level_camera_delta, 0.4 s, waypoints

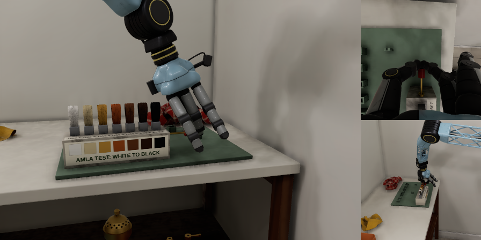R 40 176 717, 40 91 10, 25 0 -97, 0, tips 0 -10 176, 30 103 173, 0 8 178, -30 95 176. Camera 246, 0 22 98, 100 0 0

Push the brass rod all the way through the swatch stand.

R460500488500500501500t500513494i500505497m500480490r500500500
